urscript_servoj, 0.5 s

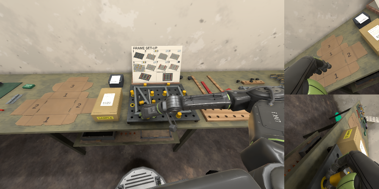R joints 82 54 -106 124 55 -34 -12, 413 -101 876, 42 -3 -91, 5 100 -2, 7, tips 14 38 122, 22 57 123, 6 62 125, -10 42 56, -22 42 51. L joints 74 108 -35 120 104 -86 20, 301 432 1178, 0 0 -100, -100 0 0, 96, tips 15 12 123, 21 -106 124, 4 -106 125, -13 -107 122, -28 -104 102. Torso joints 419. Base. Head -10 45. Camera 100 -12 1391, 70 -13 -71, -18 -98 0
servoj([1.4326, 0.9396, -1.8441, 2.1592, 0.9654, -0.5953, -0.2036]) # right
rq_move(237) # right
set_thumb([0.014, 0.038, 0.122]) # right
set_index([0.022, 0.057, 0.123]) # right
set_middle([0.006, 0.062, 0.125]) # right
set_ring([-0.010, 0.042, 0.056]) # right
set_little([-0.022, 0.042, 0.051]) # right
servoj([1.2921, 1.8778, -0.6047, 2.1024, 1.8121, -1.5026, 0.3427]) # left
rq_move(0) # left
set_thumb([0.015, 0.012, 0.123]) # left
set_index([0.021, -0.106, 0.124]) # left
set_middle([0.004, -0.106, 0.125]) # left
set_ring([-0.013, -0.107, 0.122]) # left
set_little([-0.028, -0.104, 0.102]) # left
set_torso([0.419])
set_base([0.000, 0.000, 0.0000])
set_head([-0.1761, 0.7841])

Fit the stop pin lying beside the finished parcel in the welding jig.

servoj([1.4507, 0.9452, -1.8438, 2.1653, 0.9891, -0.6118, -0.2127]) # right
rq_move(255) # right
set_thumb([0.015, 0.047, 0.119]) # right
set_index([0.023, 0.056, 0.124]) # right
set_middle([0.006, 0.054, 0.122]) # right
set_little([-0.021, 0.042, 0.051]) # right
servoj([1.2915, 1.8761, -0.6017, 2.1027, 1.8120, -1.5050, 0.3444]) # left
set_base([0.000, 0.000, -0.0002])
set_head([-0.1751, 0.7843])
